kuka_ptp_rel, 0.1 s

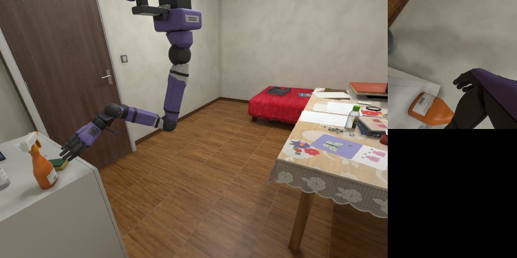R joints 33 11 115 -50 -51 -42, 548 -174 174, 66 -57 -49, 66 75 0, 93, tips 15 -10 122, 21 104 119, 4 105 123, -13 106 120, -28 102 98. Torso joints 209. Base. Camera 792 643 562, -73 -54 -43, -57 82 -6

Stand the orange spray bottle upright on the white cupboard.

PTP_REL {A1 0.04, A2 -0.04, A3 0.04, A4 -0.07, A5 0.00, A6 0.04}
